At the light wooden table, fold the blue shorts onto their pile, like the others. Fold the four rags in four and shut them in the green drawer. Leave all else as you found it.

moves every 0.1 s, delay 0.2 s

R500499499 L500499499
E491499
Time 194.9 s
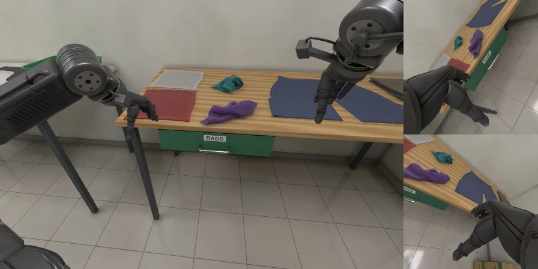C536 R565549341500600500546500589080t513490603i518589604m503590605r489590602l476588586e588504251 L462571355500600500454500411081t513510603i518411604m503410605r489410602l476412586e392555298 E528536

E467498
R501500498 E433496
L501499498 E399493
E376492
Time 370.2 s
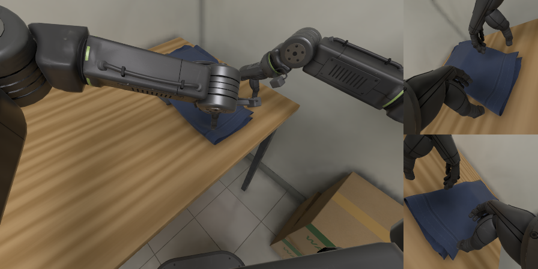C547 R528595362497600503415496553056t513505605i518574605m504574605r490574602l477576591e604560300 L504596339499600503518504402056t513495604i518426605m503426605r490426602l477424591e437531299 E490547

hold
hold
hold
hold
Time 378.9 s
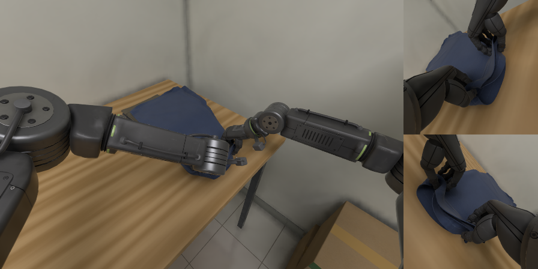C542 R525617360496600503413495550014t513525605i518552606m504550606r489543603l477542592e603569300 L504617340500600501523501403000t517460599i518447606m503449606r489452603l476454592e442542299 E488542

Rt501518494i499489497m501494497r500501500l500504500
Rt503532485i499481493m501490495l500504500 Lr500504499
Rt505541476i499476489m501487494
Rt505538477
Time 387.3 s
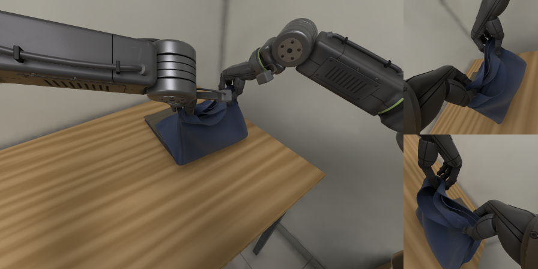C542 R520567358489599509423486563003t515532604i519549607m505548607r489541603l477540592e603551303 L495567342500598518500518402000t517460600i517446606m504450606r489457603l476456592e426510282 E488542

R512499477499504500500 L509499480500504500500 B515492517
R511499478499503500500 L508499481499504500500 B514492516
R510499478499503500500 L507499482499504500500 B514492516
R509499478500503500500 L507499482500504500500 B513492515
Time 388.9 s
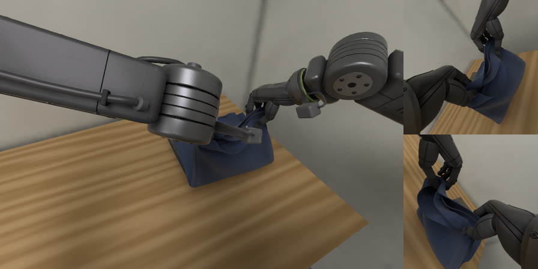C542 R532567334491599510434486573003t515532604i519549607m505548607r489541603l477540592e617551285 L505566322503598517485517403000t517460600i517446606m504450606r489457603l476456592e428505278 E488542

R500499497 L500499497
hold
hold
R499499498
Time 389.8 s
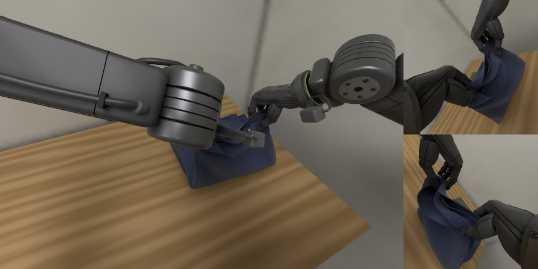C542 R533567333491599510434486574003t515532604i519549607m505548607r489541603l477540592e618551283 L505566321503599517484517403000t517460600i517446606m504450606r489457603l476456592e428505278 E488542

R491491517 L490492516499499500500
R489492520499501499500 L489492520499499500500
R488492522499501499500 L488493522499499500500
R488493524499502499500 L487494523499498500500
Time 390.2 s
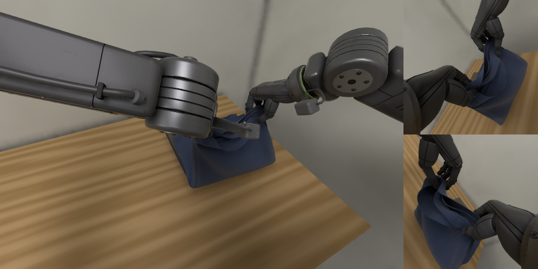C542 R531565337491599510434487574003t515532604i519549607m505548607r489541603l477540592e614550289 L503565325503599516485516403000t517460600i517446606m504450606r489457603l476456592e426506279 E488542

R487494525499502499500 L486496525499498500500
R485496527499502499500e481493521 L485497527499498500500e496507504
R485499529e481490519 L484499528498498501500e497507505
R485502530500501499500 L484502529498498501500e498509506
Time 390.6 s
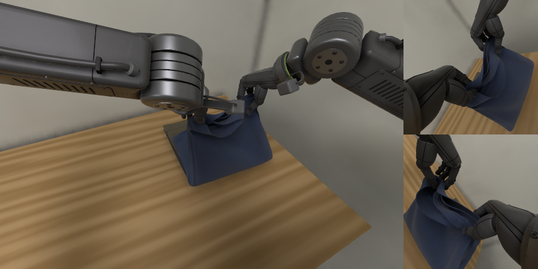C542 R527563346493599508435489576003t515532604i519549607m505548607r489541603l477540592e608549297 L499563333502599514487515402000t517460600i517446606m504450606r489457603l476456592e424509280 E488542

R484506531500501499500 L484507530498498500500e499513509
R484511532499500498500 L484512532498498500500e499515510
R483517533499500498500 L483517532498498500500
R484520532499500498500 L483520532498498501500
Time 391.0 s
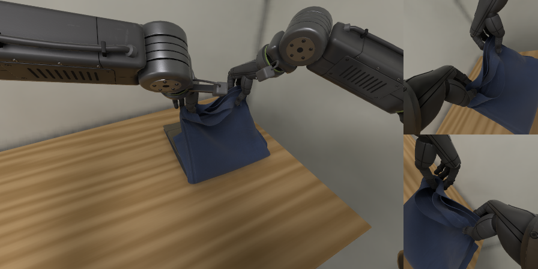C542 R522564357494600507436491576003t515532604i519549607m505548607r489541603l477540592e600548304 L494564344502599511489512401000t517460600i517446606m504450606r489457603l476456592e423512282 E488542

R484522531 L483522530498497501500
R485523529499500499500 L484523529497497500500
R486524528499500499500 L485523527
R487524527499500499500 L486524526498498500500
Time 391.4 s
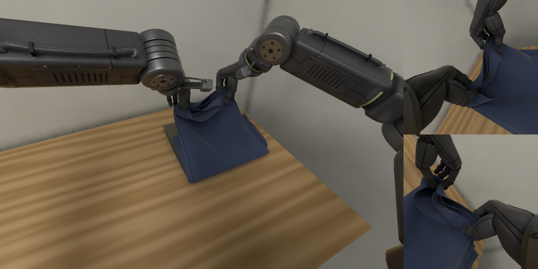C542 R516571368496600505436494576003t515532604i519549607m505548607r489541603l477540592e592550310 L489572355501600508492508401000t517460600i517446606m504450606r489457603l476456592e424519286 E488542

R488525525 L487524524498499501500e507518511
R489525523500501499500 L487525522498499501500
R490525521499501498500 L488525521498499500500
R490525520 L489526519499498500500
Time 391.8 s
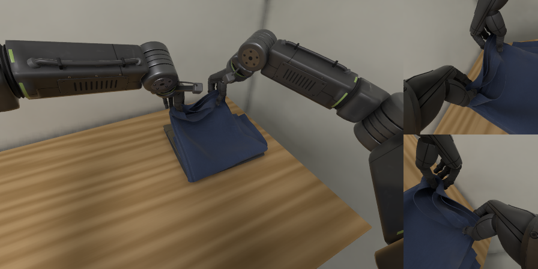C542 R512580378497600503436496576003t515532604i519549607m505548607r489541603l477540592e585553314 L484580365500600505493505400000t517460600i517447606m504450606r489457603l476456592e426526290 E488542

R491525518 L490525518499498500500
R492526516500500499500 L491525516499499501500
R493524514 L492523513498499500500
R494522512499500499500 L493522511
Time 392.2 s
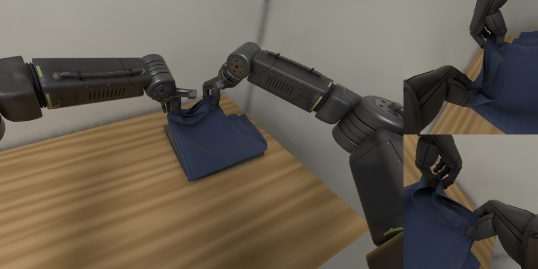C542 R508589385499600501436498577003t515532604i519549607m505548607r489541603l477540592e578557317 L481589372500600502495502400000t517460600i517447606m504450606r489457603l476456592e428533293 E488542

R495519510 L494519510499499500500
R496517508 L494517508
R498511505 L496511504
R500505502
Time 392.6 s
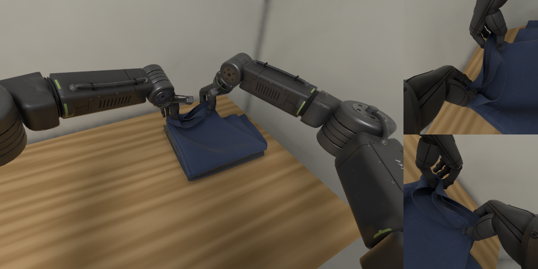C542 R506597389500600500436500577003t515532604i519549607m505548607r489541603l477540592e573560318 L479597377500600500496500400000t517460600i517447606m504450606r489457603l476456592e429539295 E488542

hold
hold
R500503499 L499502499
R500506501 L498506500e504503502
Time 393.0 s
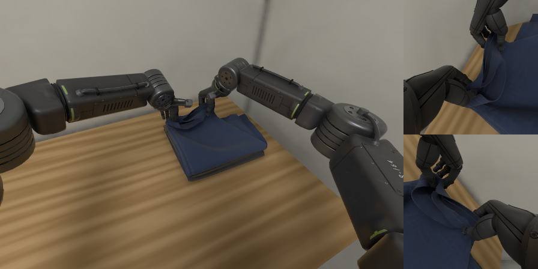C542 R506599391499600500436500577003t515532604i519549607m505548607r489541603l477540592e572561318 L478599378500600500496500400000t517460600i517447606m504450606r489457603l476456592e430540296 E488542

R500510502 L497510501
R500511502 L497511501
R500511502 L497511500
R500509501 L497509500
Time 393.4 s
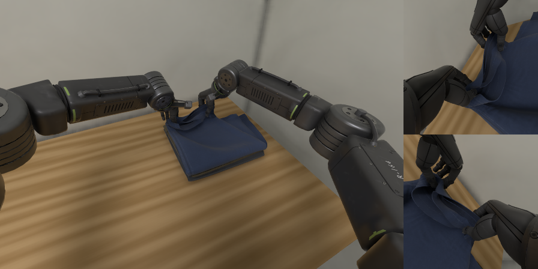C542 R505601391499600500436500577003t515532604i519549607m505548607r489541603l477540592e571562319 L477601378500600500496500400000t517460600i517447606m504450606r489457603l476456592e430541296 E488542

R501506500 L498506499
Lt501474483
hold
hold
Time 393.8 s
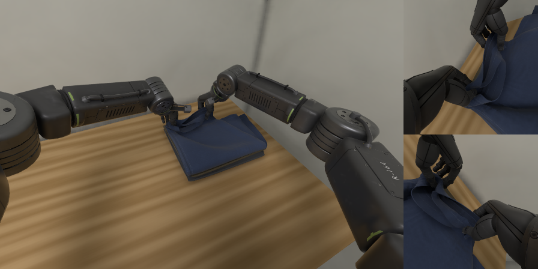C542 R505604392499600500436500577003t515532604i519549607m505548607r489541603l477540592e570563319 L477605379500600500496500400000t517460600i517447606m504450606r489457603l476456592e430543296 E488542

Li499529487m500515493r500502499
Rt503537478i496475488m499485492r501499500l500501500 Lt501476485i499527488m500513493r500501500l500499501
R501500500t500519492i498491497m498500498r499511502l496512503 L498499499t498494497i500512496m499500498r499489502l498490502
Rt497484502i499518501m498517500r499531502l496530501 Lt496525506i500486501m499482501r498472502l497474501
Rt497464500i500533498m499534498r500536500l500538497 Lt496541505i500471499m500472500r499466500l500465497
R501499499t498458499i498533497m500532497r501529498l503530494 Lt496544502i500469497m500473499r501471498l501475496
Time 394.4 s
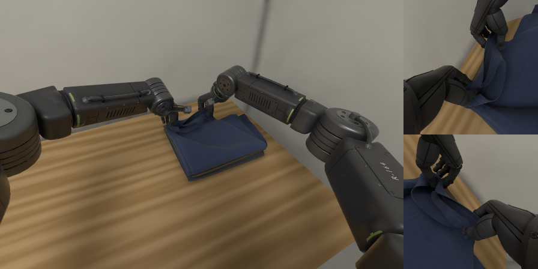C542 R505605392500600500436500577005t515533604i519551607m504550607r488546604l474547594e570564319 L477605379500600500496500400001t517461600i518446607m503448606r488452604l475451593e430543296 E488542

Rt499472498i499521497m500520498r502515497 Lt498531498i500480497m500482498r502484497l501486496
Rt500490499i499506499r501508498l502506497 Lt499519496i500494499r502492498l502494497
Rm500501500l501501500 Lt499511496
Rt500502500l501500500 Lt500504499i500502501
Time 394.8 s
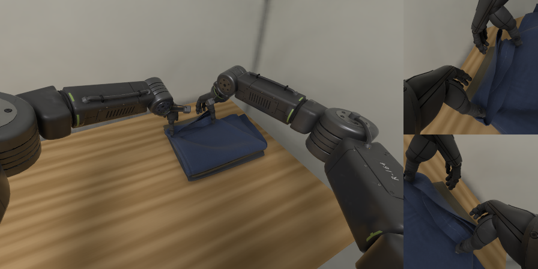C542 R505605392500600500436500577077t512494604i518584605m503583605r489581603l476581589e570563319 L476605379500600500496500400076t513505604i518415605m503419606r489418603l475421590e430543296 E488542

Lt500497501
R499499499l500501500 L499499499t500493502i500501500
R499498500 L499499500
Lt500496501
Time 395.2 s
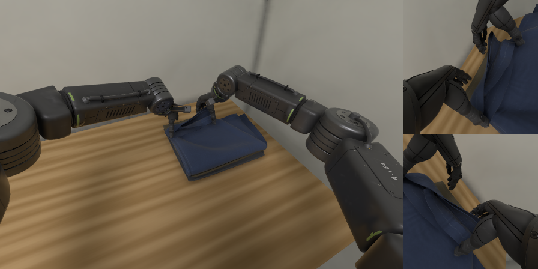C542 R505605392500600500436500577075t513496605i518583605m503583605r489583602l477580590e570563319 L477605379500600500496500400080t513510603i518417606m503417605r490416602l477419590e430543296 E488542

R499498500 L499499500
L499498500
R498498500
L499498500
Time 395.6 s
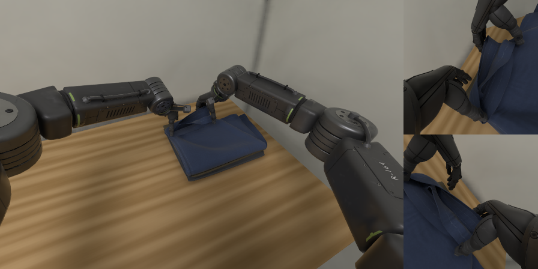C542 R505604393500600500436500577075t512496604i518583605m503583605r489583602l476583588e570563319 L476605379500600500496500400075t513505605i518417605m503417605r490416602l477419589e431543297 E488542

hold
R499499500 L499499500
hold
L499499499
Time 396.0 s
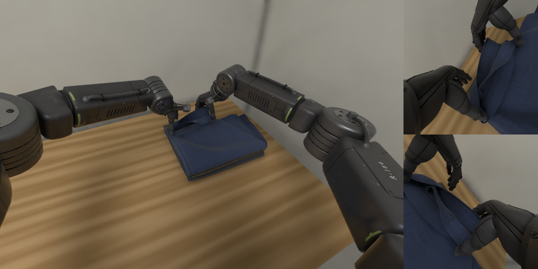C542 R505604393500600500436500577075t512496604i518583605m503583605r489583602l476583588e569563319 L476604380500600500496500400075t513504605i518417605m503417605r490416602l477419589e431543297 E488542

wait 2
L499499499
hold
R500498499
hold
R500498498
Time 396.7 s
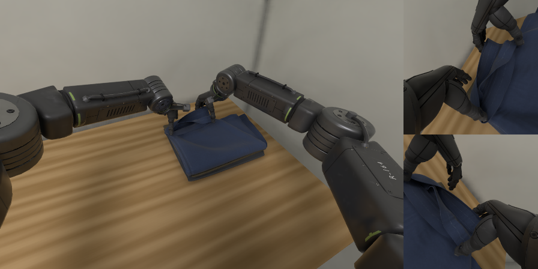C542 R505604393500600500436500577075t512496604i518583605m503583605r489583602l476583588e569563319 L476604380500600500496500400075t513504605i518417605m503417605r490416602l477419589e431543297 E488542

R500499498
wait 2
R500490498 L500490498
R500482497 L501482498
R501477496502500501500 L502478497503500500500
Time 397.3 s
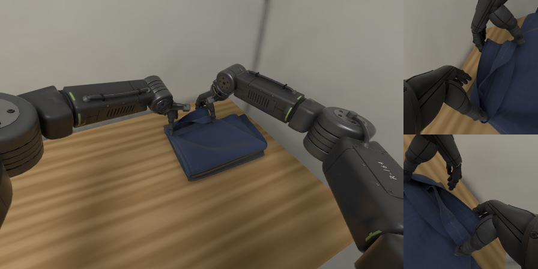C542 R505604393500600500436500577075t512496604i518583605m503583605r489583602l476583588e569563319 L476604380500600500496500400075t513504605i518417605m503417605r490416602l477419589e431543297 E488542

R501480495505499504500 L503481496506500500500
R502484495508498507500 L504484496510501500500e494486495
R503488494510498509500 L505487495513501499500
R504490493511498510500 L506489494515501499500
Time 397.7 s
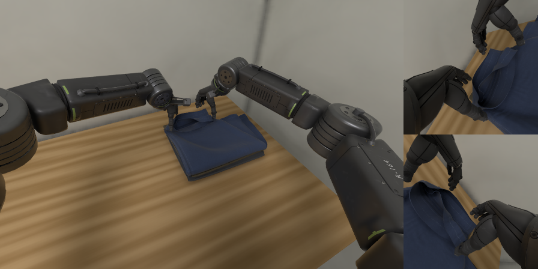C542 R505597393497600504436495576075t512496604i518583605m503583605r489583602l476583588e573561318 L477597380500600505496505400075t513504605i518417605m503417605r490416602l477419589e429538295 E488542

R504491492512498511500e527506489 L507492493516501499500
R504493492512497512500e526508488 L508494493517502499500e489503497
R504495492512497511500 L508495493517502499500e488511499
R504496492511498510500 L508496493515501499500e489515500
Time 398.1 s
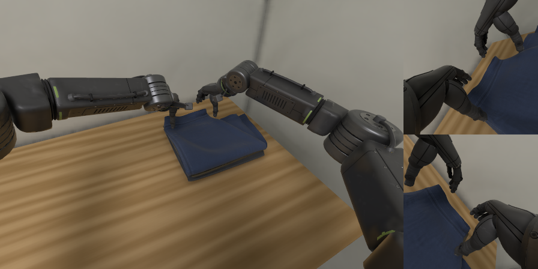C542 R506593391485597517435477573075t512496604i518583605m503583605r489583602l476583588e583563314 L479594379501597523495523403075t513504605i518417605m503417605r490416602l477419589e426535293 E488542

R503497492510498510500 L508497494514501499500e492516501
R503498493509498509500 L507498495512501499500e495512501
R502500494508498507500 L507499495510501499500e497510501
R501500496 L504499497507500499500e498506500
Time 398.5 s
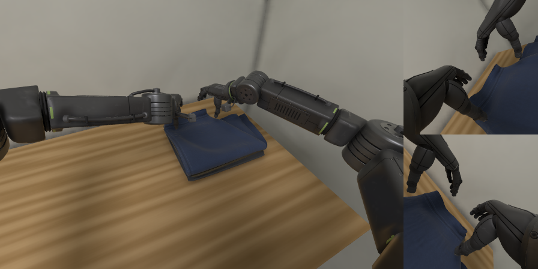C542 R507592389472592529437460567075t512496604i518583605m503583605r489583602l476583588e590567310 L482592377502592540494540409075t513504605i518417605m503417605r490416602l477419589e422540293 E488542

R500500497502500502500
L499500499
hold
hold
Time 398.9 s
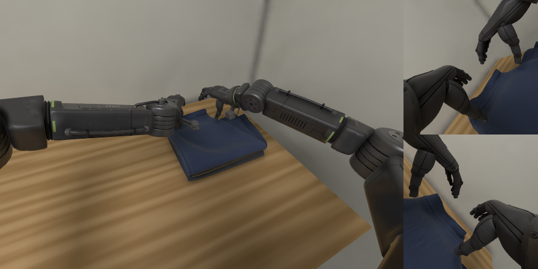C542 R508592389467588534439453564075t512496604i518583605m503583605r489583602l476583588e592569309 L484592377503588547494547412075t513504605i518417605m503417605r490416602l477419589e422541294 E488542

R499494496499500499500t500504500i500497500m500497500r500498500 L496495491498501500500t500498500i500502500m500503500r500503500l500502501
R499489494498501497500t500506500i500495500m500495500r500496500l500498501 L492491484496502500500t500496500i500504500m500505500r500505500
R498484491496502496500i500495500m500495500r500496500 L487486476493503501500t500496500i500504500r500505500
R498482489495502495500t500504500i500498500m500498500r500495500l500497502 L484484472492503501500t500496500i500504500m500504500r500504500
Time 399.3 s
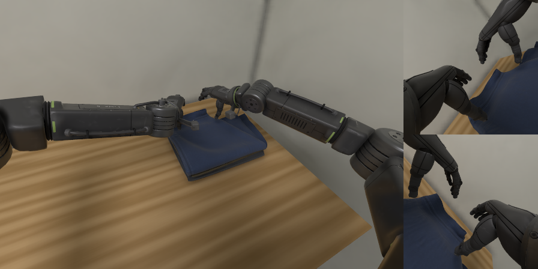C542 R508591388468589533439454564071t513498604i518581605m503582605r489583602l476583588e592568309 L483592376504589546493546411072t513503605i518418606m503419605r490418602l477420590e420539292 E488542

R499479488494502495500t501516500i500492501m500495500l500496502 L482482468490504501500t500496500i500502500m500501500e479475482
R500478487494502494500t500501500i500499500m500498500 L480483466490504501500t500482500i500509501m500505500e476474478
R502478486493503494500t500497500 L478484463489504501500t500497500i500501500m500501500
R503478484493503493500 L475487461488504501500t500503500
